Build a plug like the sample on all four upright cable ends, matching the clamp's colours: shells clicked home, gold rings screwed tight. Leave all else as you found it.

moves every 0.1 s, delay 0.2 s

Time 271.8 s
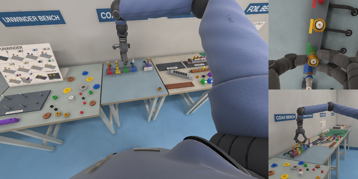C550 R478614424500600501474499597018t500476659i515517660m485516659e574511376

R500495499500483500500t500500499m500507500e499503501
R501497499500469500500m500504501e498499500
R500497499500457500500t500501500i500501500m500501501
R500498499500451500500t500501500e495489497
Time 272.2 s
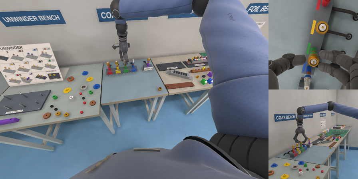C550 R478613424500600500463500593028t500473659i515523660m485523659e574509375

R499498499500450500500m500499500
R500498499500449500500
R500499499500449500500e495488496
R500499500500448500500
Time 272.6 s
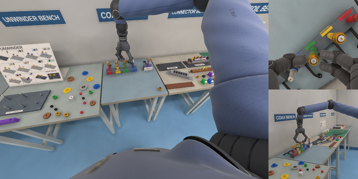C550 R478613424500600500413500550028t500474658i515524660m485525660e573504374

R499498500501449500500e493486495
R499499500500449500500
R499498499500449500500e492486495
R499499499500450500500
